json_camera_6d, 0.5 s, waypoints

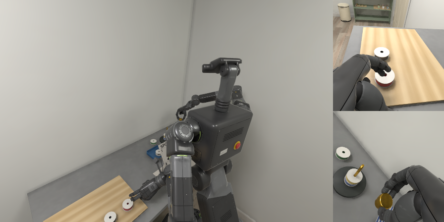R 128 69 1340, -6 91 41, -90 -22 36, 23, tips 16 27 124, 24 65 126, 6 65 125, -11 43 56, -22 42 51. L -157 441 830, -60 48 63, 57 -30 77, 81, tips 15 1 124, 24 -95 126, 6 -95 125, -10 -40 66, -22 -39 59. Base. Camera 828, 6 -91 -41
{"right": {"position": [0.128, 0.069, 1.340], "rotation": [-0.423, 0.352, -0.835, -0.904, -0.225, 0.363], "gripper": 0.023, "thumb": [0.016, 0.027, 0.124], "index": [0.024, 0.065, 0.126], "middle": [0.006, 0.065, 0.125], "ring": [-0.011, 0.043, 0.056], "little": [-0.022, 0.042, 0.051]}, "left": {"position": [-0.157, 0.441, 0.830], "rotation": [-0.562, -0.822, 0.093, 0.567, -0.301, 0.767], "gripper": 0.081, "thumb": [0.015, 0.001, 0.124], "index": [0.024, -0.095, 0.126], "middle": [0.006, -0.095, 0.125], "ring": [-0.010, -0.040, 0.066], "little": [-0.022, -0.039, 0.059]}, "base": [0.000, 0.000, 0.000]}

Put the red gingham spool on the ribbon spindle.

{"right": {"position": [0.128, 0.069, 1.339], "rotation": [-0.418, 0.350, -0.838, -0.907, -0.218, 0.361], "gripper": 0.009, "thumb": [0.017, 0.042, 0.120], "index": [0.022, 0.056, 0.124], "middle": [0.006, 0.058, 0.122], "ring": [-0.010, 0.042, 0.056], "little": [-0.022, 0.042, 0.051]}, "left": {"position": [-0.147, 0.461, 0.778], "rotation": [-0.662, -0.735, -0.145, 0.234, -0.387, 0.892], "gripper": 0.081, "thumb": [0.015, 0.001, 0.124], "index": [0.024, -0.095, 0.126], "middle": [0.006, -0.095, 0.125], "ring": [-0.010, -0.040, 0.064], "little": [-0.021, -0.039, 0.058]}, "base": [0.000, 0.000, 0.000]}
